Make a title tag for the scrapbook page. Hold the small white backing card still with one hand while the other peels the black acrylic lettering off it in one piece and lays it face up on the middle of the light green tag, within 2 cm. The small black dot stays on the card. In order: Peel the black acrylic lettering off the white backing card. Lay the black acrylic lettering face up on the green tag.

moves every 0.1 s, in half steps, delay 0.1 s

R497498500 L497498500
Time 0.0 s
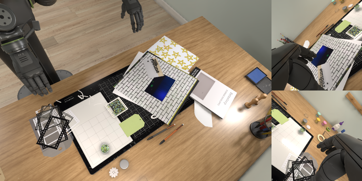C560 R433627330500600500557500418080t513490603i518589604m503590605r489590602l476588586e359551315 L504624404500600500443500582080t513510603i518411604m503411605r489410602l476412586e452581487

Rt506503501i500503499m500501500
Rt531522501i501508497m500508499r500503499
Rt548548489i503520488m500521494r499511496l498504498
Rt541569472i504526481m500528489r497523487l495508494
Rt508573461i504523481m500524486r496525483l492513489
Rt488551470i502513487m500517487l492512488
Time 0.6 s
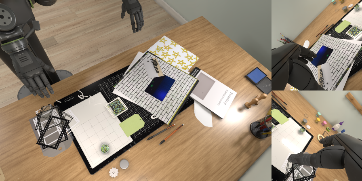C560 R433627330500600500557500418062t562534594i520606595m503610600r488602597l474591584e359551315 L504624404500600500443500582080t513510603i518411604m503411605r489410602l476412586e452581487

Rt483526484i501504496m501508493l495506494
Rt490510494i501502498m501501499r500503497l498502498
Rt495499504i501495504m500474516r500493506l499499501
Rt492491511i502486511m500429511r503454518l502477512
Rt486485514i502479514m501414474r505419497l510443506
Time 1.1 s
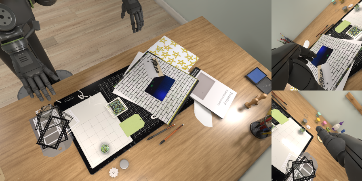C560 R433627330500600500557500418020t549585565i523616587m504619594r486618585l467600575e359551315 L504624404500600500443500582080t513510603i518411604m503411605r489410602l476412586e452581487

Rt481486510m501440452r506425462l514435476
Rt486490504i500491505r500461450l509459459
Ri500495502r501493468l506488469
Rm500500494r501501489
R497500500t500498501i500498501m500501496r500501496l501501496
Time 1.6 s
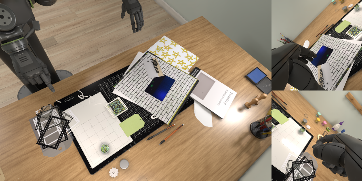C560 R433627330500600500557500418000t528568579i524594601m505533558r491531553l481531551e359551315 L504624404500600500443500582080t513510603i518411604m503411605r489410602l476412586e452581487

Rl500501497 Lm500501500
Rt500499500r500500499 Li498500500m500516499r500509501l500502501
Li497500500m500537488r500536496l502520506
Li496500500m501546468r502553473l505545497
Li497500500m502534464r502543457l506551473
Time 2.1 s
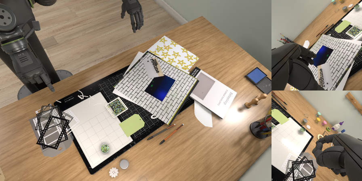C560 R433627330500600500557500418000t528566579i524593602m505534554r492532549l481532546e359551315 L504624404500600500443500582077t513510603i516411604m503430603r489425603l477418589e452581487

Lm501515474r502519463l503531461
Lm501504489l501509472
Lm500501495l500499487
Lm500500496r500499496l501499495
R505504504500496497500 L503504500500496500500t500494501i500505501
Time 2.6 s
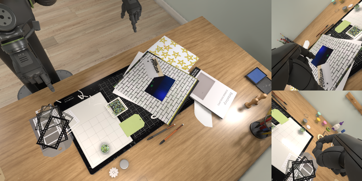C560 R433627330500600500557500418000t528566579i524593602m505534554r492532549l481532546e359551315 L504624404500600500443500582060t513511603i513411604m505464565r491467559l482467553e452581487

R518512507498490496500 L511514496500488500500t500491500i499510498
R536524513498480493500 L525528492500478500500t500489495i500513493
R555538518496470492500 L540544489500466497500t500487488i500513487
R568548521496462489500 L547554487500458497500t500489487i500511489
R574554524496458489500 L553560486500454497500t501489491i501510494
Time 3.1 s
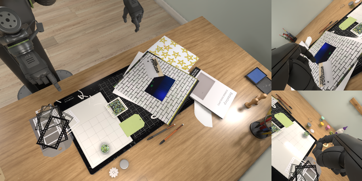C560 R438630331502600499564498423000t528566579i524593602m505534554r492532549l481532546e363553315 L507628403499600500435500576038t513496599i513428597m505464562r491466556l482467550e454580485

R575556525496458486500 L554560484498452499500t501489496i501509498
R577556526496456486500 L554560484500452497500t500495499i501505499r500500499
R577556526496456486500 L552562483500452497500t501487497i502512496m500500498r500500498l500500498
R577558526494456488500e550584476 L551562485500452497500t500499500i500501500m501500500r500500499l500501500
R575560525494458488500e546606465 L551564485500452497500m500500501r500500501
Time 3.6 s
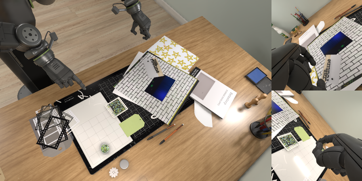C560 R454641336510599498583490445000t528566579i524593602m505534554r492532549l481532546e374563313 L519640400500600500414500551016t514482590i514442590m505463562r492466555l482467550e464581478

R575560525496458486500e540622460 L551564485500452497500t500501500i500501500m500500501r500500501
R574562524496458486500e535628466 L551564485500452497500t500501500i500498501
R572562522496456486500e531632474 L551566485500450497500
R572564522496456486500e527632483 L550566486500450497500t500501501
R570564521496458486500e523628493 L548566485500452497500
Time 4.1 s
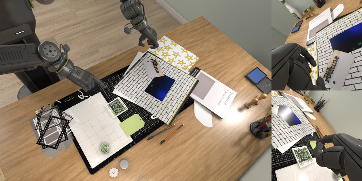C560 R470653341518598499594482472000t528566579i524593602m505534554r492532549l481532546e382585307 L529653397500600500402500521016t514481590i514441591m505464562r492466556l482468550e476592470

R569566520496458486500e523626503 L547568487500452497500
R569568520496458486500e523622516 L544568487500452497500
R565568519496458486500e521612525 L541568487500454497500
R559566517496462486500e520598532 L536564488501456498500
R547558515497468487500e521580535 L530556491501462498500
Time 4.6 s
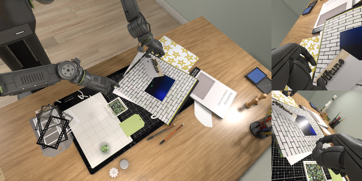C560 R484666345525597503597475501000t528566579i524593602m505534554r492532549l481532546e387609308 L539667394501600500401501488017t514482591i514440591m505464562r492466556l482468550e484607460

R535548510496474489500e518562532 L521546494501470498500
R523532506498482493500e511542524 L513530497501480498500
Re507524516
R503506503500496497500
L498500499
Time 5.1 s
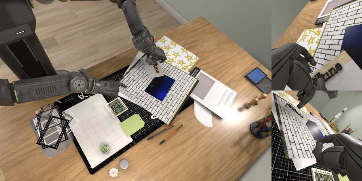C560 R492676347530595506594470518000t528566579i524593602m505534554r492532549l481532546e390620314 L544676393501600501405501469017t514482591i514440591m505464562r492466556l482468550e487617453

hold
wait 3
L497496500
R494496501 L496494502
hold
R494496501
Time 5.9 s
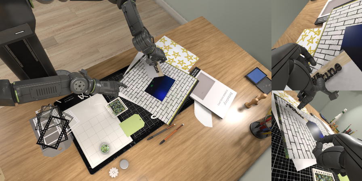C560 R492676347531595506593469518000t528566579i524593602m505534554r492532549l481532546e390621314 L544676393502600501405502469017t514482591i514440591m505464562r492466556l482468550e487617452

hold
hold
L497508500501500496500
L496518502501500493500
L496526502501500493500
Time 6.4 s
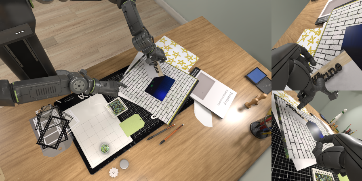C560 R492675347531595506593469518000t528566579i524593602m505534554r492532549l481532546e390621313 L544677393503600501405503468017t514482591i514440591m505464562r492466556l482468550e487617453

L496526502501500493500
L496520502
L496514502
L496508502
hold
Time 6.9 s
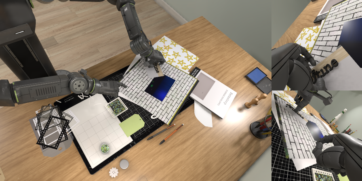C560 R492675347531595506593469518000t528566579i524593602m505534554r492532549l481532546e390621313 L544681393506600502405506469017t514482591i514440591m505464562r492466556l482468550e487619452

hold
hold
L500500500
L500502500
hold
L497500500
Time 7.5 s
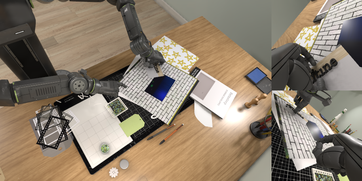C560 R492675347531595506593469518000t528566579i524593602m505534554r492532549l481532546e390621313 L544682393506600502405506469017t514482591i514440591m505464562r492466556l482468550e487619452

hold
hold
hold
L497500500
L497502500
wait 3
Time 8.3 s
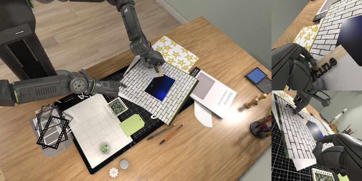C560 R492675347531595506593469518000t528566579i524593602m505534554r492532549l481532546e390621313 L544683393506600502405506469017t514482591i514440591m505464562r492466556l482468550e487619452

L499496502499500504500
L499494502498500509500
hold
L497498500498500506500
hold
